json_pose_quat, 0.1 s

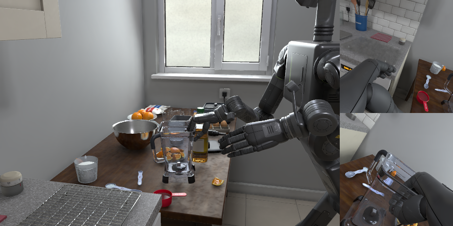R 457 -68 200, 40 -4 -92, 91 -8 40, 0, tips 15 39 124, 21 51 125, 5 52 125, -12 54 121, -28 59 108. L 349 342 338, 38 -68 -63, -91 -41 -10, 96, tips 15 12 123, 21 -106 124, 4 -106 125, -13 -107 122, -28 -104 102. Base. Camera 530 1176 653, 2 -96 -26, -100 -2 -1
{"right": {"position": [0.457, -0.068, 0.200], "rotation": [0.151, 0.722, 0.661, 0.136], "gripper": 0.000, "thumb": [0.015, 0.039, 0.124], "index": [0.021, 0.051, 0.125], "middle": [0.005, 0.052, 0.125], "ring": [-0.012, 0.054, 0.121], "little": [-0.028, 0.059, 0.108]}, "left": {"position": [0.349, 0.342, 0.338], "rotation": [0.196, 0.745, -0.507, 0.386], "gripper": 0.096, "thumb": [0.015, 0.012, 0.123], "index": [0.021, -0.106, 0.124], "middle": [0.004, -0.106, 0.125], "ring": [-0.013, -0.107, 0.122], "little": [-0.028, -0.104, 0.102]}, "base": [0.000, 0.000, 0.000]}

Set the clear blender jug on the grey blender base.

{"right": {"position": [0.462, -0.068, 0.245], "rotation": [0.162, 0.712, 0.668, 0.147], "thumb": [0.020, 0.074, 0.104], "index": [0.019, 0.031, 0.115], "middle": [0.005, 0.043, 0.120], "ring": [-0.012, 0.051, 0.119], "little": [-0.028, 0.059, 0.109]}, "left": {"position": [0.348, 0.343, 0.338]}}
